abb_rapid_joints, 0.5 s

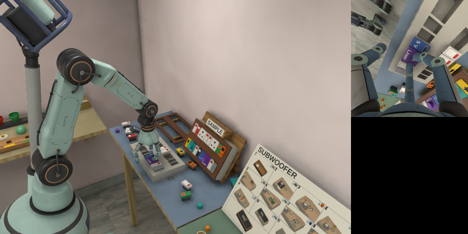R joints -13 7 123 -3 40 8, 355 82 875, 1 0 -100, 99 12 1, 48, tips 0 -62 146, 14 9 146, -15 9 147. Torso joints 177. Base. Camera 60 -991 1735, 31 80 -51, 93 -38 -2
MoveAbsJ [-12.6,7.0,122.5,-3.5,39.5,8.3], vmax, fine, tool0;
g_MoveTo 47.9;
Set_thumb [0.0,-61.9,146.4];
Set_index [14.5,9.0,146.0];
Set_middle [-14.6,8.7,146.5];
Set_torso [177.4];
Set_base [0.0,0.0,0.0];

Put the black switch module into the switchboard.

MoveAbsJ [-18.5,2.7,124.9,-4.0,42.1,-13.4], vmax, fine, tool0;
Set_thumb [0.0,-61.8,146.4];
Set_index [15.2,9.1,146.0];
Set_middle [-15.0,8.5,146.4];
Set_base [-0.1,-0.1,0.0];
